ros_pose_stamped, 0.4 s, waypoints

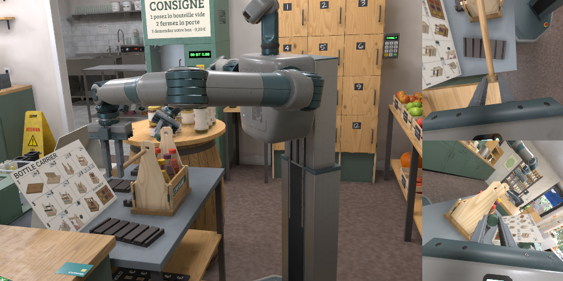R 358 -463 228, 46 84 -27, 77 -23 59, 31. L 642 35 270, 0 0 -100, -81 59 0, 29. Base. Camera 816 1316 724, -35 -89 -28, -92 38 -5
right_pose: {position: {x: 0.3575, y: -0.4634, z: 0.2279}, orientation: {x: -0.518, y: -0.606, z: -0.591, w: 0.124}}
right_gripper: {position: 0.0305}
left_pose: {position: {x: 0.6419, y: 0.0354, z: 0.2704}, orientation: {x: -0.452, y: 0.892, z: -0.002, w: 0.000}}
left_gripper: {position: 0.0287}
base: {forward: 0.0000, left: 0.0000, turn_left: 0.000}

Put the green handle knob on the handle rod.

right_pose: {position: {x: 0.3210, y: -0.4098, z: 0.2680}, orientation: {x: -0.526, y: -0.482, z: -0.686, w: 0.141}}
right_gripper: {position: 0.0000}
left_pose: {position: {x: 0.6419, y: 0.0356, z: 0.2708}, orientation: {x: -0.452, y: 0.892, z: -0.002, w: 0.000}}
left_gripper: {position: 0.0000}
